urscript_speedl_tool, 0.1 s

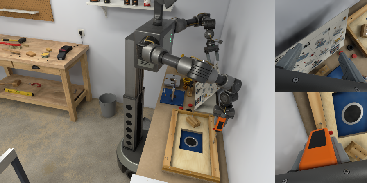R 526 857 917, 1 100 1, -97 0 24, 42. L 621 694 1467, 23 86 -45, -89 0 -46, 80. Base. Camera 1064, 1 56 83, 100 -2 0

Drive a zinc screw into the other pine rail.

speedl(in_tool([0.002, -0.001, 0.014, 0.00, 0.00, 0.00]), a=5) # right
rq_move(181) # right
speedl(in_tool([0.000, 0.000, 0.000, 0.00, 0.00, 0.00]), a=5) # left
rq_move(71) # left
set_base([0.000, 0.000, 0.00])
